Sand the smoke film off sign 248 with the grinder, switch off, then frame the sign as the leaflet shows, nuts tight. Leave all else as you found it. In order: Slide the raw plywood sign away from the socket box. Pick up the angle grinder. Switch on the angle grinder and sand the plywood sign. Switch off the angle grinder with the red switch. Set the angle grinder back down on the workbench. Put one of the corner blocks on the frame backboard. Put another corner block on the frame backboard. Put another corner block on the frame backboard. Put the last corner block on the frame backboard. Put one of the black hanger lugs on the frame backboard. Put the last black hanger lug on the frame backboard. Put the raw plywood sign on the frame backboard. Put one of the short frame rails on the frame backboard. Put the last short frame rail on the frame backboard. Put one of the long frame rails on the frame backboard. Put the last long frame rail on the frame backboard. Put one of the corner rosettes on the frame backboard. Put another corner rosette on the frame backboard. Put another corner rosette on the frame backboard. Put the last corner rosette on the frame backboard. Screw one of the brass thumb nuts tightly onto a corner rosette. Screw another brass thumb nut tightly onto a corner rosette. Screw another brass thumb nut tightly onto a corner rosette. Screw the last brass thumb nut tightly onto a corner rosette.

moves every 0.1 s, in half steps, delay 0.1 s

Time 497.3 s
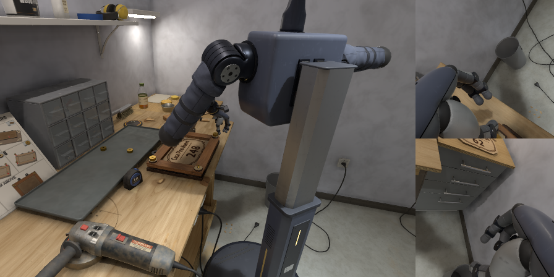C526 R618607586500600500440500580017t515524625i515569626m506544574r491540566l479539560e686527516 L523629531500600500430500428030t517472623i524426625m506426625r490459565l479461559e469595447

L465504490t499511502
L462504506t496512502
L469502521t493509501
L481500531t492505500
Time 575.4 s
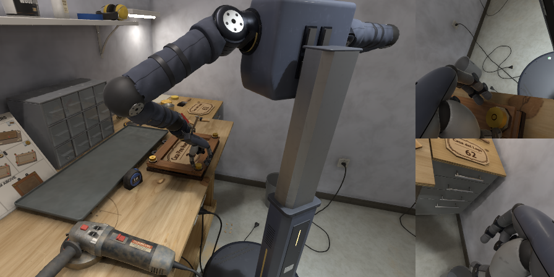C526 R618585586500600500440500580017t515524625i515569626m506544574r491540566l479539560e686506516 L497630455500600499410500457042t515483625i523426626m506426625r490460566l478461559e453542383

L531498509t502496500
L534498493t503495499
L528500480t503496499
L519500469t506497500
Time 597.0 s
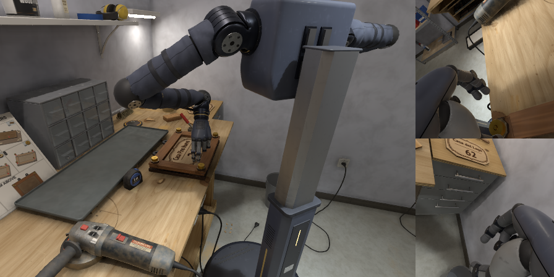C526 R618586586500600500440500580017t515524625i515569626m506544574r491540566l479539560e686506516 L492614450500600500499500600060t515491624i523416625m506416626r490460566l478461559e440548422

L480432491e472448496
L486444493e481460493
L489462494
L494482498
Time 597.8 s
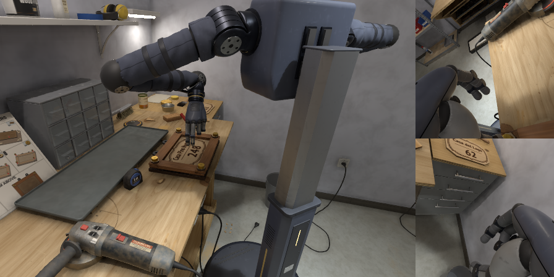C526 R618586586500600500440500580017t515524625i515569626m506544574r491540566l479539560e686506516 L488599448500600500499500600060t515491624i523416625m506416626r490460566l478461559e436538421

hold
hold
hold
hold
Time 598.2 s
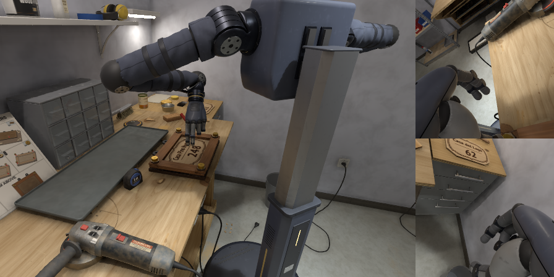C526 R618586586500600500440500580017t515524625i515569626m506544574r491540566l479539560e686506516 L488599448500600500499500600060t515491624i523416625m506416626r490460566l478461559e436538421

hold
hold
hold
hold
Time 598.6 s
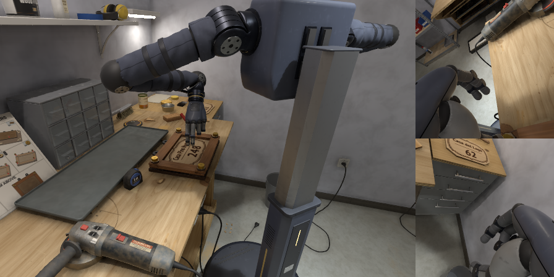C526 R618586586500600500440500580017t515524625i515569626m506544574r491540566l479539560e686506516 L488599448500600500499500600060t515491624i523416625m506416626r490460566l478461559e436538421

done
